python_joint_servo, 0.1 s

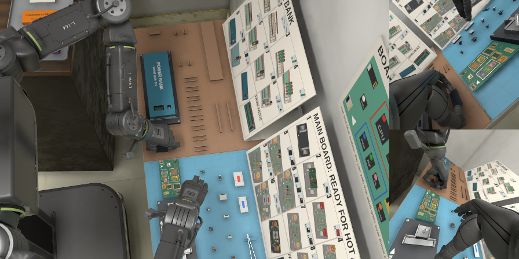R joints 93 49 -113 114 83 -33 1, 464 -94 932, 0 1 -100, 42 91 1, 81, tips 13 -10 103, 18 89 104, 3 90 105, -10 90 102, -24 88 86. L joints 84 35 -121 125 26 -72 107, 419 88 855, -2 1 -100, -100 8 3, 19, tips 13 -16 90, 14 -59 91, 5 -37 62, -8 -34 55, -18 -33 50. Torso joints 749. Base. Camera 417 -417 2140, 7 39 -92, 99 -16 1
right.servo_j([1.628, 0.857, -1.974, 1.988, 1.443, -0.574, 0.018])
right.gripper.move(0.081)
right.move_thumb(0.013, -0.010, 0.103)
right.move_index(0.018, 0.089, 0.104)
right.move_middle(0.003, 0.090, 0.105)
right.move_ring(-0.010, 0.090, 0.102)
right.move_little(-0.024, 0.088, 0.086)
left.servo_j([1.468, 0.618, -2.118, 2.190, 0.459, -1.258, 1.862])
left.gripper.move(0.019)
left.move_thumb(0.013, -0.016, 0.090)
left.move_index(0.014, -0.059, 0.091)
left.move_middle(0.005, -0.037, 0.062)
left.move_ring(-0.008, -0.034, 0.055)
left.move_little(-0.018, -0.033, 0.050)
torso.move(0.749)
base.move(0.000, 0.000, 0.000)

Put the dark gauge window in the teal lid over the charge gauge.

right.servo_j([1.628, 0.856, -1.974, 1.987, 1.444, -0.574, 0.017])
right.move_ring(-0.011, 0.090, 0.102)
left.servo_j([1.467, 0.618, -2.118, 2.189, 0.459, -1.258, 1.862])
left.gripper.move(0.014)
left.move_thumb(0.014, -0.020, 0.089)
left.move_index(0.015, -0.055, 0.090)
left.move_middle(0.005, -0.037, 0.059)
left.move_ring(-0.008, -0.034, 0.052)
left.move_little(-0.017, -0.033, 0.048)
